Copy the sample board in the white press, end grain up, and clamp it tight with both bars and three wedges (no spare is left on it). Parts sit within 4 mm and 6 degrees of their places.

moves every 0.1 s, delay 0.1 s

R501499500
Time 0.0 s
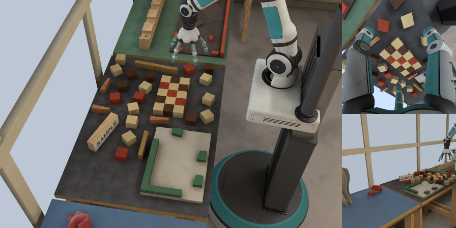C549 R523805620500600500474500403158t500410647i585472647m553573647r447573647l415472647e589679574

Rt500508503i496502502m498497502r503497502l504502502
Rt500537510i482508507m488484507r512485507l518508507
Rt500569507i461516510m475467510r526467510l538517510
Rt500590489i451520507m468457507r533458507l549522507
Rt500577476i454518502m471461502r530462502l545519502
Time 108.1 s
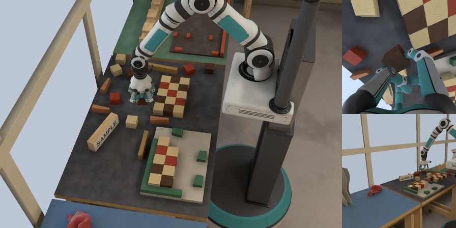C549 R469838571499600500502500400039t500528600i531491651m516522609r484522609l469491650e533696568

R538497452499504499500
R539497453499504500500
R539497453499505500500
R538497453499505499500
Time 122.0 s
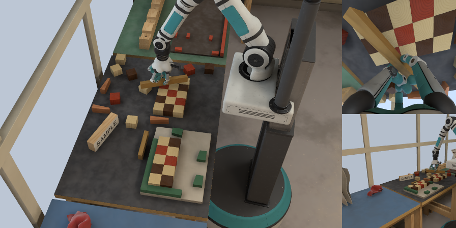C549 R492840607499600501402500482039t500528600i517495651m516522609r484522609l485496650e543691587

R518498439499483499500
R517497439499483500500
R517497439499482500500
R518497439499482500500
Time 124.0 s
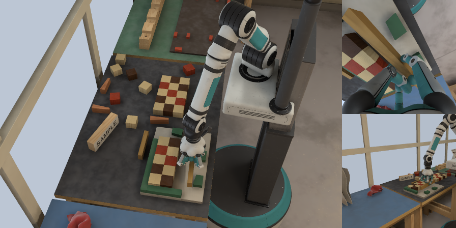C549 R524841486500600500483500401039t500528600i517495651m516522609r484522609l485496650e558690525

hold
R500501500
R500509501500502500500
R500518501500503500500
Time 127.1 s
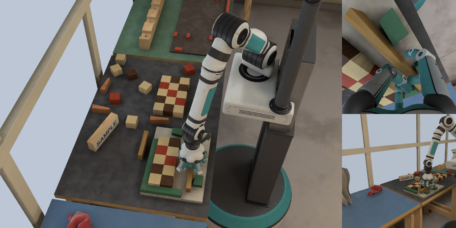C549 R524852486500600500480500402039t500528600i533490649m516522609r484522609l470490648e553697519

R501498501i505498499l495498499
R501487501t500500501i504499498l494498499
R500475501l495498499
R500470501
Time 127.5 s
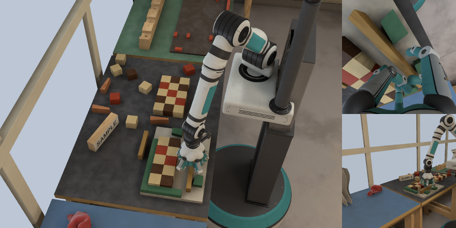C549 R524850486500600500480500402039t500528600i537488647m516522609r484522609l465489647e554696520

R501474501
R501484500l499500500
hold
hold
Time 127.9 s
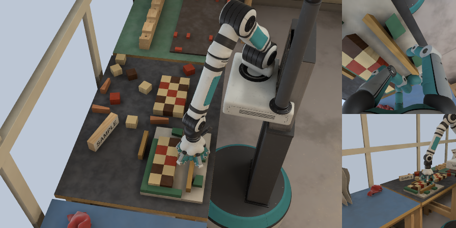C549 R524840486500600500480500402039t500528600i538488646m516522609r484522609l462487647e559689525

hold
hold
R501498501
Re504503504
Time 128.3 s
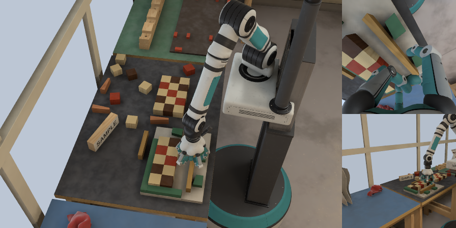C549 R524840486500600500480500402039t500528600i539488646m516522609r484522609l462488647e559689525

Re506507507
Re508508509
Re508509509
R500499501e508509509
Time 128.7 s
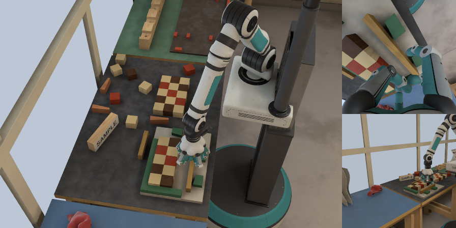C549 R524839486500600500480500402039t500528600i539488646m516522609r484522609l462488647e561691528

Re507509508
Re505508506
R501500501
hold
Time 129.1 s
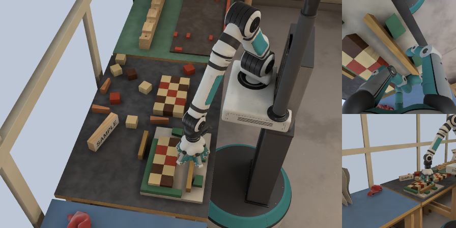C549 R523839486500600500480500402039t500528600i539488646m516522609r484522609l462488647e565695532

hold
hold
hold
R493500514500499500500
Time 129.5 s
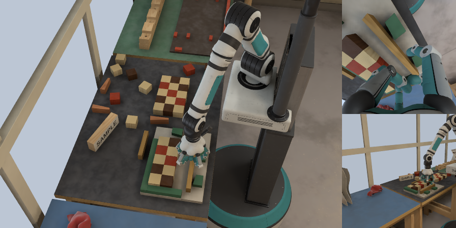C549 R524840486500600500480500402039t500528600i539488646m516522609r484522609l462488647e565695532

R484500528500497500500
R475500542500495500500
R469500551500493500500
R466501556500493500500
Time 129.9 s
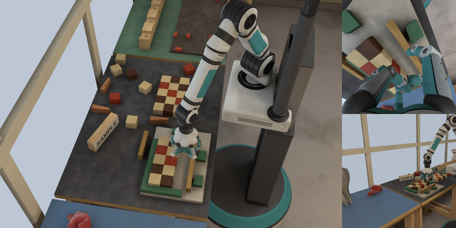C549 R517840497500600500485500401039t500528600i539488646m516522609r484522609l462488647e562694537

R466501557500493501500
R466501557501493501500
R466501557501493501500
R466501557501492501500
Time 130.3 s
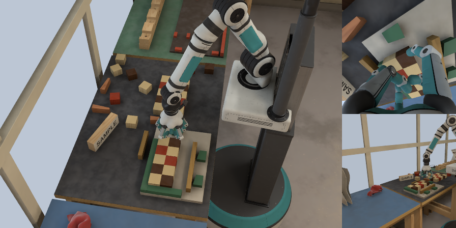C549 R500841524500600499497499400039t500528600i539488646m516522609r484522609l462488647e555694547

R466501557501492501500
R466501557501493500500
R466501557501493500500
R466501556501493501500
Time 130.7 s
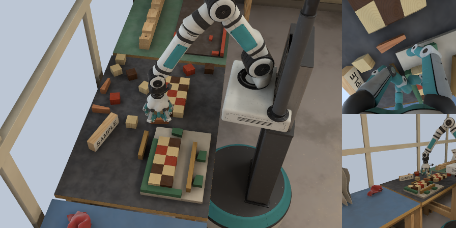C549 R487841546501600499507499400039t500528600i539488646m516522609r484522609l462488647e547697557

R467501556501493501500
R466501557501493501500
R466501557501492501500
R466500557500492500500
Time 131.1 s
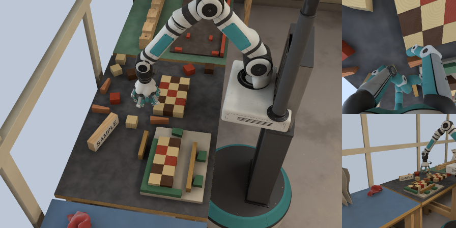C549 R470842574500600499519499402039t500528600i539488646m516522609r484522609l462488647e539702568

R466500556500493500500
R466501556501493501500
R467501556501493501500
R467501557501493501500
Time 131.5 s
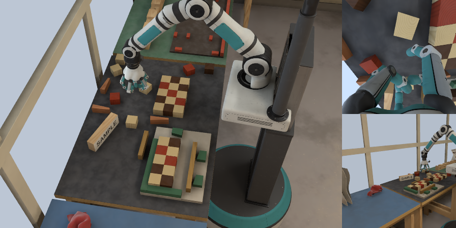C549 R455843599500600499530499405039t500528600i539488646m516522609r484522609l462488647e531712580

R467501557501493501500
R467501556500493501500
R467500554500493501500
R472501548501494500500
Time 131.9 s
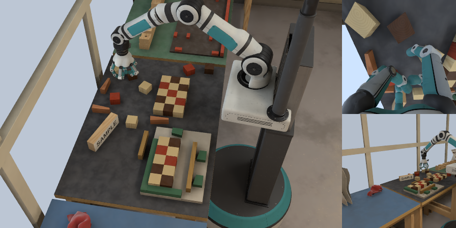C549 R441844624500600499540499408039t500528600i539488646m516522609r484522609l462488647e523726592

R476501541501495501500
R478502536501496501500
R483506529501496501500
R488509520500497501500
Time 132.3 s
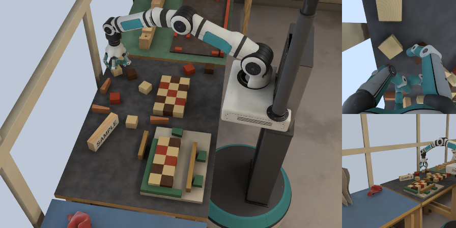C549 R430845641501600500547499412039t500528600i539488646m516522609r484522609l462488647e518745601

R494505510
R499501503
hold
hold
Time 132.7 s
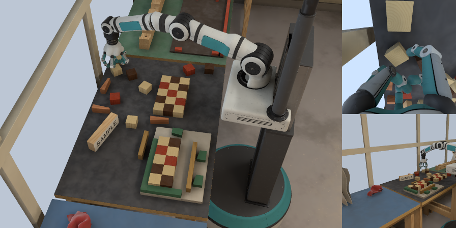C549 R427847646500600499549499413039t500528600i539488646m516522609r484522609l462488647e516756603

hold
hold
R501499499
R502499498
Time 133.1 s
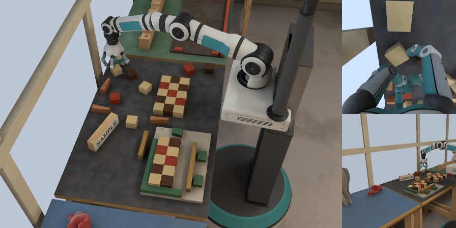C549 R427847646500600500549500413039t500528600i539488646m516522609r484522609l462488647e516756603

hold
hold
R501499500
hold
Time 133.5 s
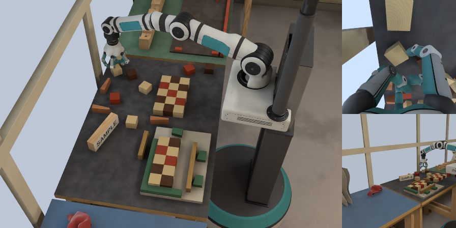C549 R428847645500600500549500413039t500528600i539488646m516522609r484522609l462488647e516755603

R501505500
R502513499
R502518499
R501518500
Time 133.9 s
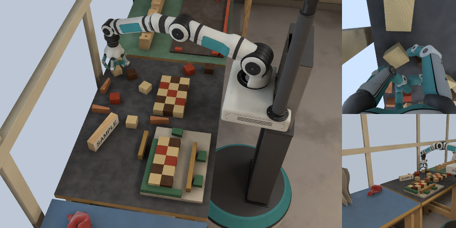C549 R428850645500600499549500413039t500528600i539488646m516522609r484522609l462488647e516757603

R501513500
hold
hold
hold
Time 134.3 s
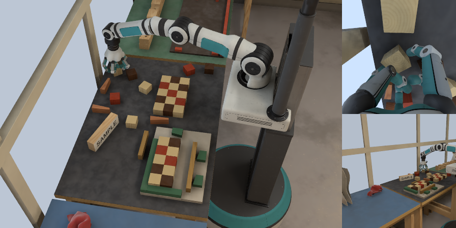C549 R428856645500600500549500413039t500528600i539488646m516522609r484522609l462488647e515761603

hold
Ri495501502l506502501
hold
Ri495502501l505502501
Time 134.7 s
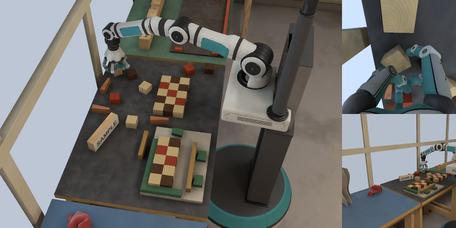C549 R428856645500600500549500413039t500528600i537488647m516522609r484522609l464488647e515761603

Ri494502501l506502501
Ri494502501l506502501
Ri493502500l507502500
Ri492502499l507502500
